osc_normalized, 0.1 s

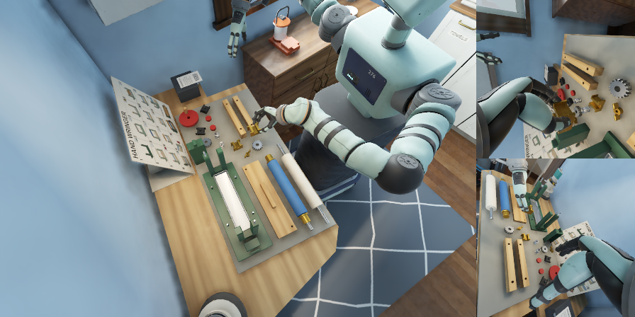R 450 -309 315, 0 0 -100, 77 64 0, 81, tips 13 -10 103, 18 89 104, 3 90 105. L 506 -26 190, 63 -4 -78, 7 100 0, 28, tips 13 -19 104, 18 -59 105, 3 -60 105. Base. Camera 740 396 875, -14 -43 -89, -91 41 -6

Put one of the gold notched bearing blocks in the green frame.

[0.000, 0.000, 0.000, 0.000, 0.000, 0.000, -1.00, 0.000, 0.000, 0.000, 0.000, 0.000, 0.000, 0.000, 0.000, 0.000, 0.128, 0.021, 0.069, -0.001, 0.001, 0.016, 0.68, 0.000, 0.000, 0.000, 0.000, 0.000, 0.000, 0.000, 0.000, 0.000, 0.000, 0.000, 0.000]
